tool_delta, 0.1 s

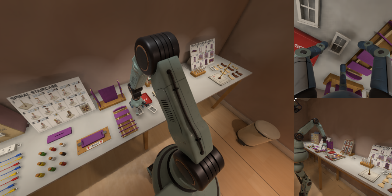R -77 685 441, -1 100 0, -84 -1 -54, 85, tips 0 -51 147, 44 25 147, -44 25 146. Base. Camera 745, 0 78 63, 100 0 0

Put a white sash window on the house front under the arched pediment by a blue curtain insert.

R498499511500500500501t500500500i500500499m500500500 B500500500
